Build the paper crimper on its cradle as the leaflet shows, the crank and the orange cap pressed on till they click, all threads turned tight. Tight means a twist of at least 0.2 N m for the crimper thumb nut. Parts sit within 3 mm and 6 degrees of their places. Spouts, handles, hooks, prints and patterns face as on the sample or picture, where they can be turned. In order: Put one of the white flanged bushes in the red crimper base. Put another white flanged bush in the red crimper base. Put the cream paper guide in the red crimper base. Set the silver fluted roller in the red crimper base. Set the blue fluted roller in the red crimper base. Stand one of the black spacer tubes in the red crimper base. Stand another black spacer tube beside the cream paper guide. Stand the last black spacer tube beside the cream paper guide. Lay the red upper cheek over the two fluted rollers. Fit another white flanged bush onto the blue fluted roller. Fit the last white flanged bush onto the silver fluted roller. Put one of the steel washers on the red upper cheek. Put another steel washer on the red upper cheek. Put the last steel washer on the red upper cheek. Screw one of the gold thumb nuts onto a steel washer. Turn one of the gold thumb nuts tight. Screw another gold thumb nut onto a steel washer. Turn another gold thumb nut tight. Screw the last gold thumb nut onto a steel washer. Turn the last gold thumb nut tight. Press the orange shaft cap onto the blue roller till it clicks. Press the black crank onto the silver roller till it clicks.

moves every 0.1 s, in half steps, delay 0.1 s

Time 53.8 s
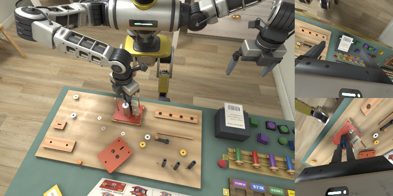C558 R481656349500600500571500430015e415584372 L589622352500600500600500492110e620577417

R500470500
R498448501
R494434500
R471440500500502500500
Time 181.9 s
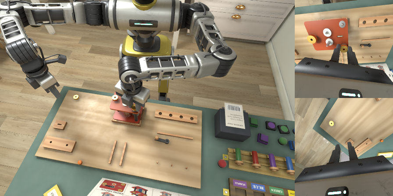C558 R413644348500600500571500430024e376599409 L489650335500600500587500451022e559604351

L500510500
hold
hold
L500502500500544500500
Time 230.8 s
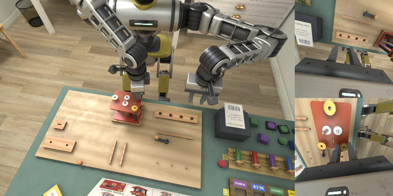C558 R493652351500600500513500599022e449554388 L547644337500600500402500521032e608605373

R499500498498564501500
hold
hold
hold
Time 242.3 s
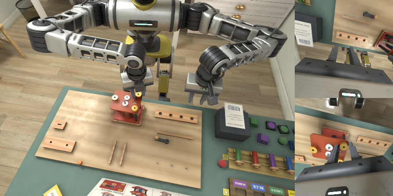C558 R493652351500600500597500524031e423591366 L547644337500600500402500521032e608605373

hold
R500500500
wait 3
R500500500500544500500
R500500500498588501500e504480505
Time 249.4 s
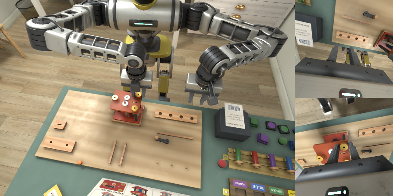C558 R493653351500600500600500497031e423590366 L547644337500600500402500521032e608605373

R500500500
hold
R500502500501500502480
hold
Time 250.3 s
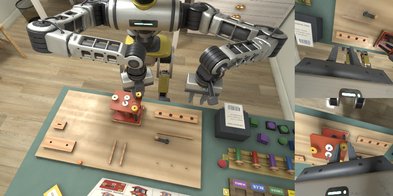C558 R493653351500600500597500525022e423591366 L547644337500600500402500521032e608605373

R500500500500590500500e504482505
R500500500500608500500
R500500500498610499500
R500500500498612499500e505474509
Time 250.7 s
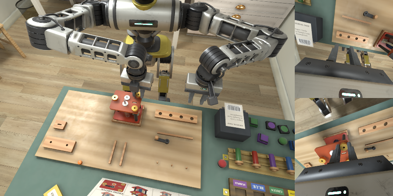C558 R493653351499600500593500464022e423588367 L547644337500600500402500521032e608605373

R500500500500610500500
R500500500500610500500
R500500500499610498500
R500500500498612499500e509472512
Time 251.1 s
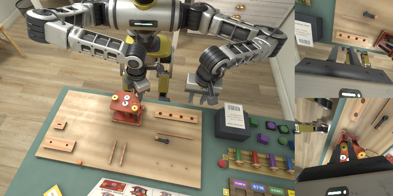C558 R493653351500600500528500404022e425583368 L547644337500600500402500521032e608605373

R500500500498612501500
R500500500498610501500
R500500500498610501500e514470513
R499500498498610501500
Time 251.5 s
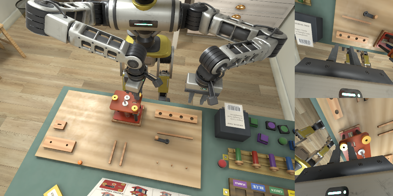C558 R493653351499600500458500409022e426578370 L547644337500600500402500521032e608605373

R499500498498610501500
R499500498498610501500e517468516
R499500498498608501500
R499500498498590501500
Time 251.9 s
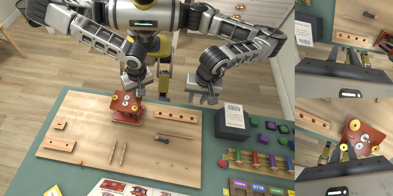C558 R493653351500600501403500477022e430571374 L547644337500600500402500521032e608605373

R499500498498568501500
R499500498498558501500
R499500498498558501500
R499500498498558501500
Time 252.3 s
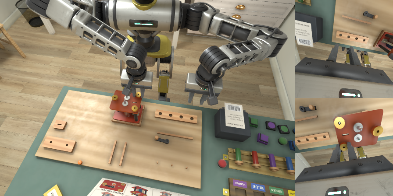C558 R493653351500600500402500518022e432568376 L547644337500600500402500521032e608605373

R499500498498556501500e519478516
R499498498498556501500
R499498498500554500500
R499498498500536500500
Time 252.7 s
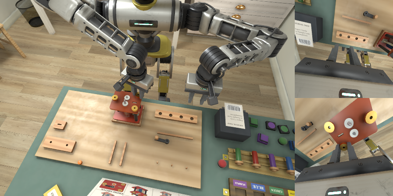C558 R493653351500600500419500559022e436563379 L547644337500600500402500521032e608605373

R499498498500516500500
hold
hold
R500500500500502500510
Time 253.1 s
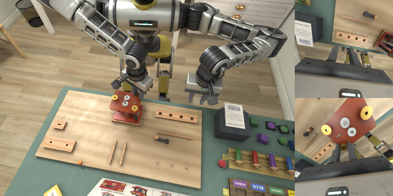C558 R493653351500600500423500564023e437563379 L547644337500600500402500521032e608605373

hold
R500500500
hold
R500500500500478500500
R501500502500440500500
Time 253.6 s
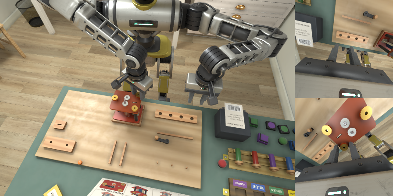C558 R493653351500600500424500564033e437563379 L547644337500600500402500521032e608605373

R501500502500412500500
R500500500501402502500
R500500500501400502500
R500500500500400500500
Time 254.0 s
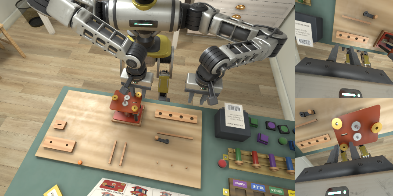C558 R493653351499600500400499505033e431569375 L547644337500600500402500521032e608605373

R498502501500402500500e482524486
R498502501500402500500
R502500499500400500500
R500500500500400500500
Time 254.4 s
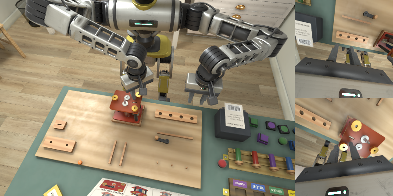C558 R493653351499600499417499444033e429573373 L547644337500600500402500521032e608605373

R499486498501420502500
R498462499501454502500e493492506
R492442492500472500500e489482513
R480436481502470499500e479488514
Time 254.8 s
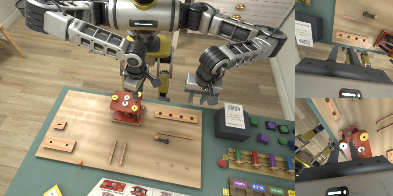C558 R492649350499600499460499409033e426576371 L547644337500600500402500521032e608605373

R465450462502464499500
R448476446500462500500
R434500433500462500500
R425514425500462500500
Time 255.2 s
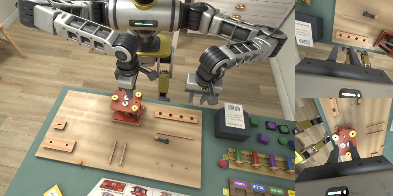C558 R485639343500600500483500401033e420576373 L547644337500600500402500521032e608605373

R422520420500462500500
R422520420500462500500
R422520420500462500500
R423520422499460502500e493526491
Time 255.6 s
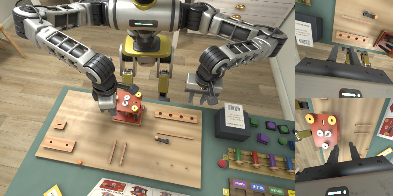C558 R469643326500600500511500401033e413585372 L547644337500600500402500521032e608605373

R423520422499460502500e501524489
R424520421498462501500
R427526423500462500500
R433532429500460500500
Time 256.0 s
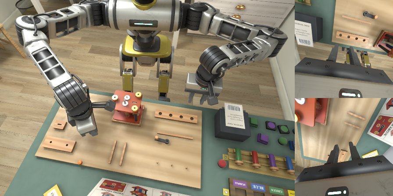C558 R450648308500600500541500409033e414593369 L547644337500600500402500521032e608605373

R441544437498460501500
R450556447498460501500
R462568459498460501500
R473576468498460501500
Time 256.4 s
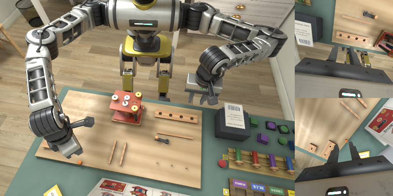C558 R439656296500600500563500422033e418600365 L547644337500600500402500521032e608605373

R484578480498464501500
R493572489500472500500
R496552495500482500500
R499524498
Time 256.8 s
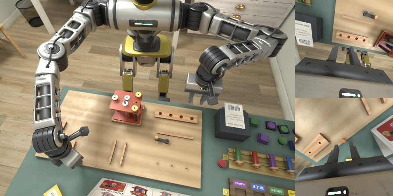C558 R435672292500600500581500441033e422610362 L547644337500600500402500521032e608605373

hold
hold
hold
R500516500500500500492
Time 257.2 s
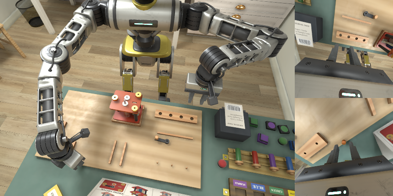C558 R434675291500600500582500443033e423612362 L547644337500600500402500521032e608605373

R500532500
R500538500
R499530498
R500518500
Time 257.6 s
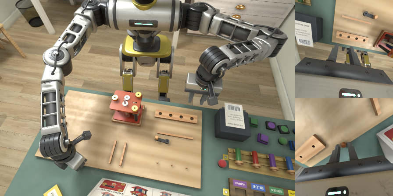C558 R434682291500600500583500444025e424616362 L547644337500600500402500521032e608605373

hold
hold
R500500500500500500476
hold
hold
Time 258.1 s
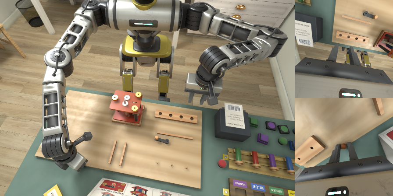C558 R434683291500600500583500444025e424616362 L547644337500600500402500521032e608605373

hold
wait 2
R500472500
R501444502
R511424516
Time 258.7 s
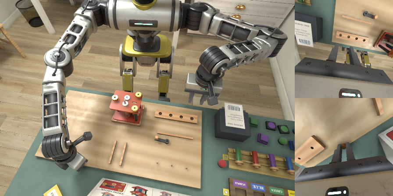C558 R435681291500600500583500444014e424615362 L547644337500600500402500521032e608605373

R525422532
R541430551e451440526
R553444566500500500500
R560454575
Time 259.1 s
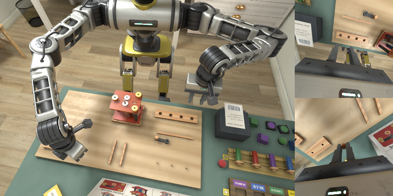C558 R440665297500600499583500444014e415604365 L547644337500600500402500521032e608605373

R560456575
R562456574
R562456574
R560456575
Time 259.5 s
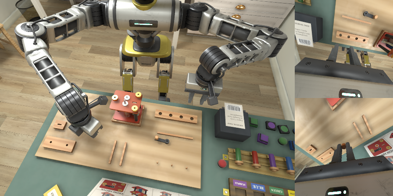C558 R452655313500600499583500444014e408595371 L547644337500600500402500521032e608605373

R560456575
R561456572e507462511
R561456572
R561456572
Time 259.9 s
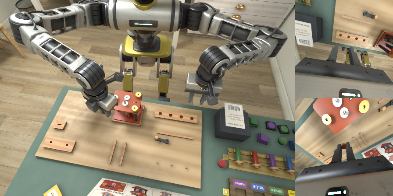C558 R465646329500600499583500444014e408588374 L547644337500600500402500521032e608605373

R559460573
R553482566
R544510556
R527536532
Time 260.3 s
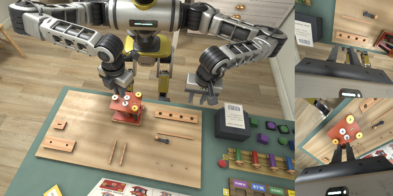C558 R477638344500600499583500444014e412582374 L547644337500600500402500521032e608605373

R509548512
R500534500
R499512498
Re501494502
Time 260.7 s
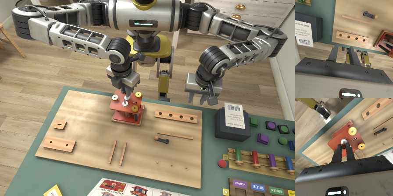C558 R481646349500600500583500444014e413584372 L547644337500600500402500521032e608605373

R500500500
hold
R500502500
R500510500
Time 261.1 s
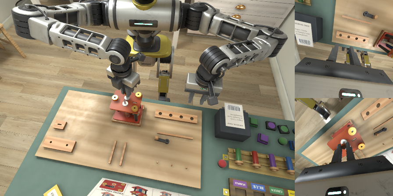C558 R481646349500600500583500444014e413583373 L547644337500600500402500521032e608605373

R498518501
R498518501
R499512498
R499510498
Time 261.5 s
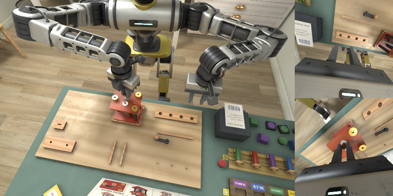C558 R481649349500600500583500444014e413585372 L547644337500600500402500521032e608605373

R500512500
hold
hold
R500500500
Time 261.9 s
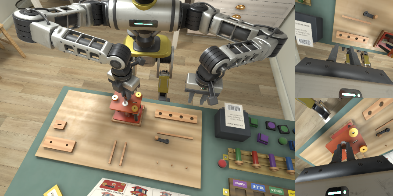C558 R481651349500600500583500444014e413586372 L547644337500600500402500521032e608605373

hold
hold
R500506500
R500512500
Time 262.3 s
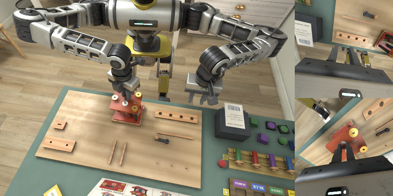C558 R481651349500600500583500444014e413586372 L547644337500600500402500521032e608605373

R500516500
R498522501
R498528501
R498530501
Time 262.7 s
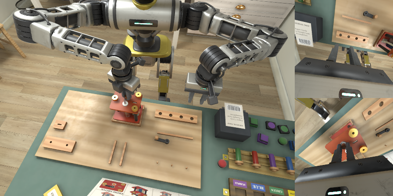C558 R481652349500600499583499444014e413586371 L547644338500600500402500521032e608605373

R498530501
hold
R498524501
hold
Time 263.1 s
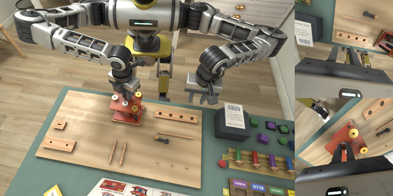C558 R481653349500600499583499444014e413587371 L547644338500600500402500521032e608605373

R498522501
R498510501
R498498501
R500494500
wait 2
